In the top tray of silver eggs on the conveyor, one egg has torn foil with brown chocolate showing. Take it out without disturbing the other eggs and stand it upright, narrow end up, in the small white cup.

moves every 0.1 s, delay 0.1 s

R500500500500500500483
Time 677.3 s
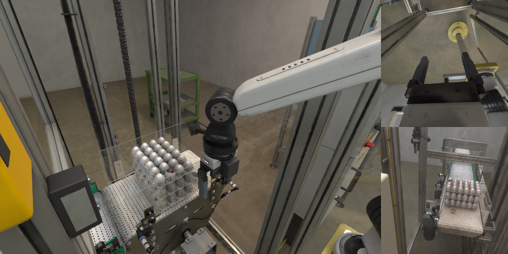C529 R514582328500600500579500562068

R497503506500498500500
R492507515500495500500
R486511526500492500500
R481515535500489500500
R478519542500487500500
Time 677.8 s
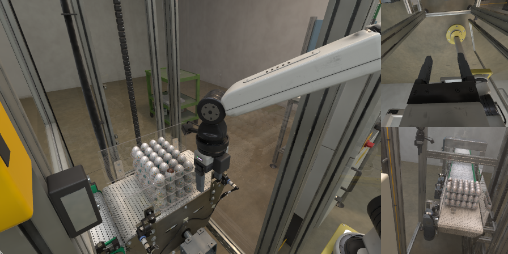C529 R508586338500600500572500570051

R476520545500485500500
R475520546500485500500
R475520546501485500500
R475521546501485500500
R475521546500485501500
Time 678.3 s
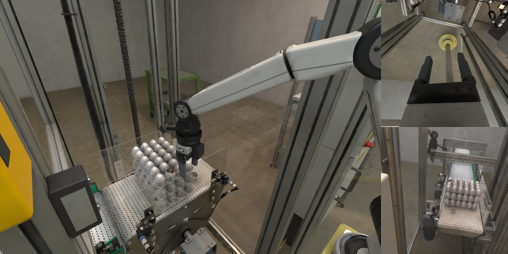C529 R495597361501600500550500586051

R476521546500485501500
R476521546500485500500
R476523544501485500500
R477527542501486500500
R481531536500487500500
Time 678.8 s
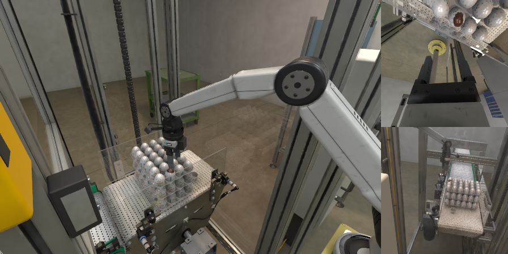C529 R482609385500600500525500597051

R485532527500488500500
R491528516501491501500
R495521507
R498513503500499500500
hold
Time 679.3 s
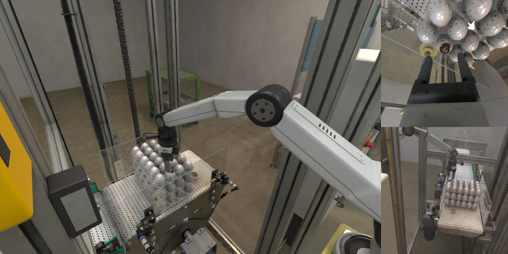C529 R478622393500600500513500599051

R500501500
hold
hold
R500507499
R500514499500499501500
R500519499
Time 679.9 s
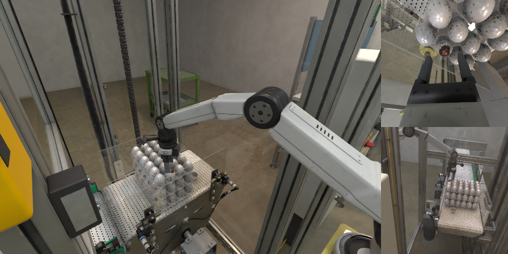C529 R478625393500600500512500599051

R500519500
R500518500
R500515500
R500510500
R500506500
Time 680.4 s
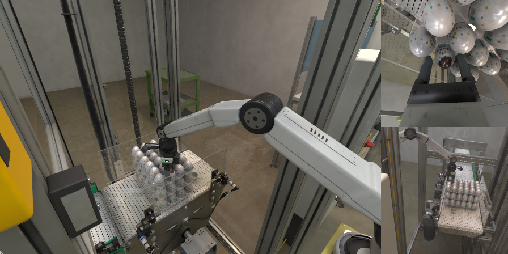C529 R478633393500600500512500599051

hold
hold
R500500500501500500497
R500500500501500500496
R500500500500500500500
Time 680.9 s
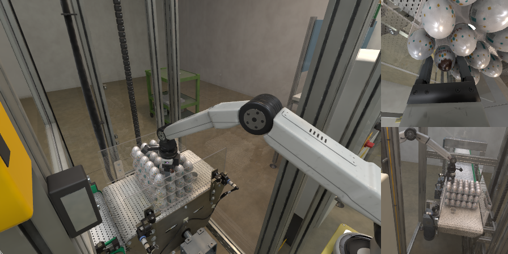C529 R478634393500600501512499599047

R500499500500500500497
R500500500
R500500500500500500497
hold
R500500500500500500497
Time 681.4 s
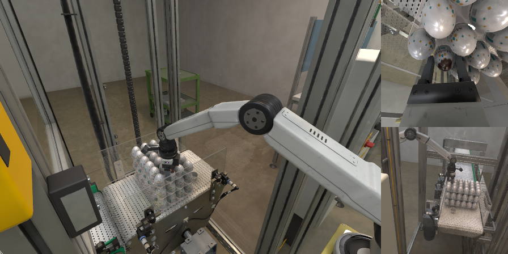C529 R478634393500600501512499599042

hold
hold
R500500500500500500496
R500500500500500500509
hold
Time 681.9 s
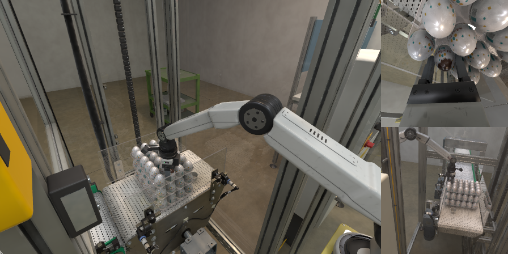C529 R478634393500600501512499599041

hold
hold
hold
R500498500
R500491500
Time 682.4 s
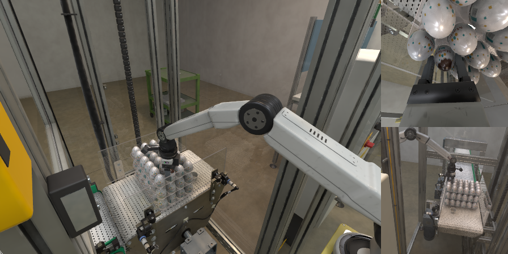C529 R478634393500600501512499599041

R500482500
R500470500
R500461500
R500463500
R500473500
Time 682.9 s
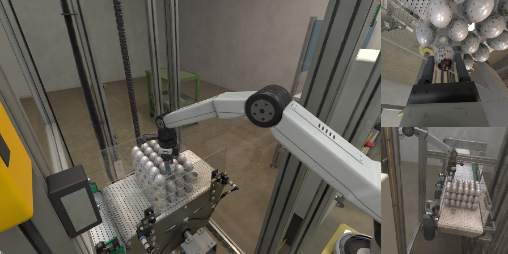C529 R478619393499600501512499599041

R500486500
R500495500
hold
hold
hold
R505498509500497500500
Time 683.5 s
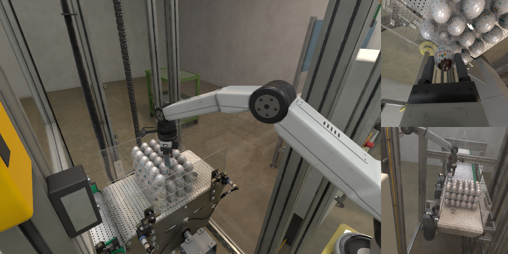C529 R478615393500600501512499599041

R512497519500493500500
R520496529500488500500
R524497535501485500500
R528500540501483500500
R529504542501482500500
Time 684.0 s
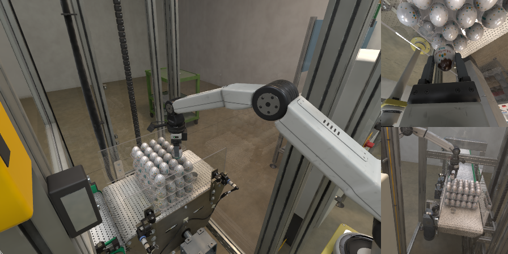C529 R488614408499600501490499599041

R530508542501482500500
R528513540501482501500
R525523536501482501500
R521534531501482500500
R514543521501482500500
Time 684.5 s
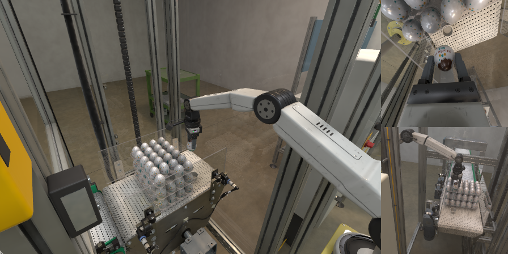C529 R502623428498600502458497591041

R508548512501483500500
R502551505501486500500
R499550501501490500500
R497545498501494500500
R497538498
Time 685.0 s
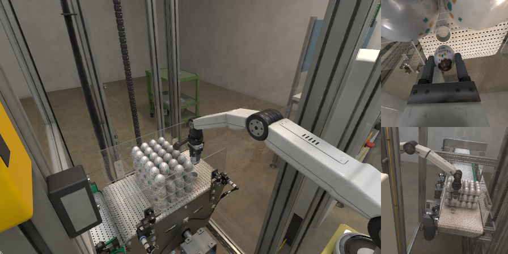C529 R503649431497600503439496579041

R498528498
R498519499
R499509500
hold
hold
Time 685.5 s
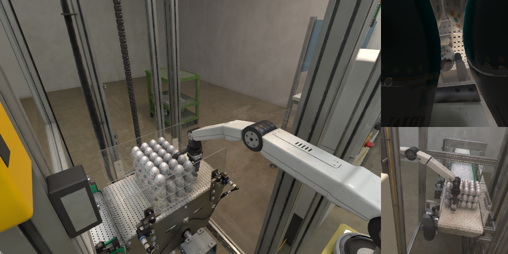C529 R502658431497600503439496579041

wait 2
R499506499
R499512499
R499516499
R500516500
R500514500
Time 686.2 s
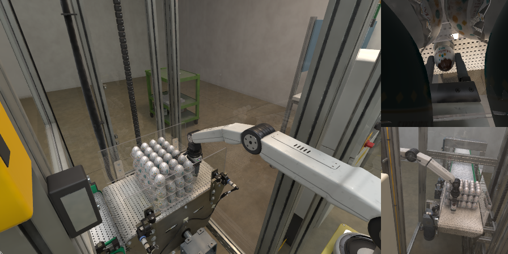C529 R502663430497600503439496579041

R500511500
R500507500
R500504500
hold
hold
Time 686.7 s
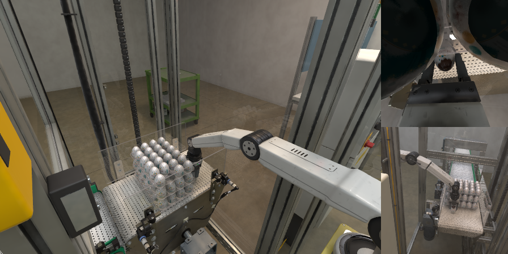C529 R502667430497600503439496579041

hold
R500500500500500500519
hold
hold
hold
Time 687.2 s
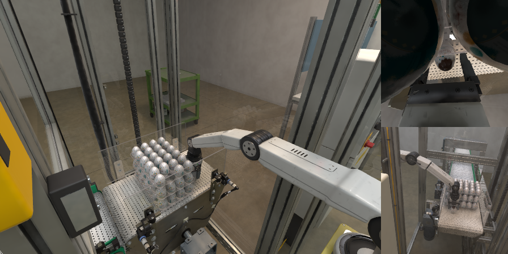C529 R502667430497600503439496579060

R500496500
R500487500
R500474500
R500461500
R500451500
R500446500
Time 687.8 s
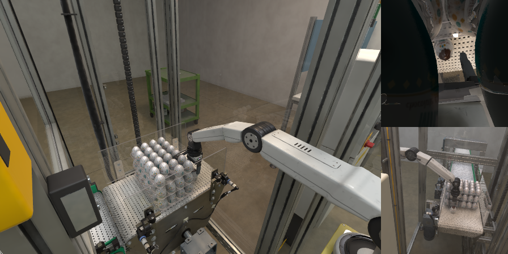C529 R502654430497600503439496579060

R500450500
R500458500
R500472500
R500487500
hold
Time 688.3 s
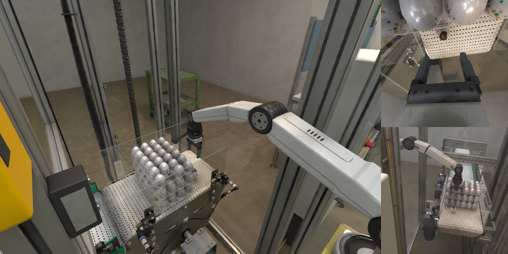C529 R502633430497600503439496579060

hold
hold
hold
hold
hold
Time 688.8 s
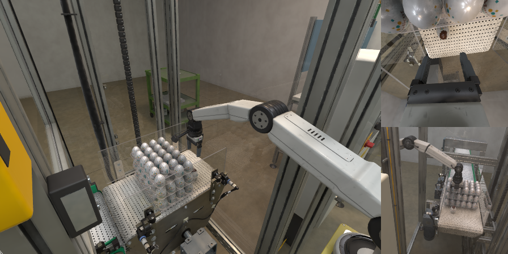C529 R502633430497600503439496579060

hold
hold
hold
hold
hold
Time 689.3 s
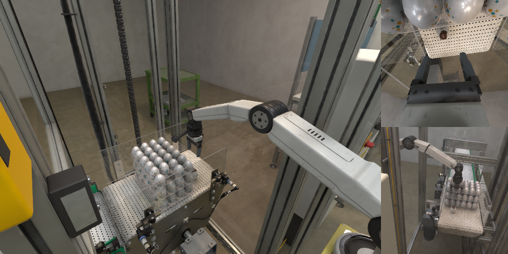C529 R502633430497600503439496579060

done
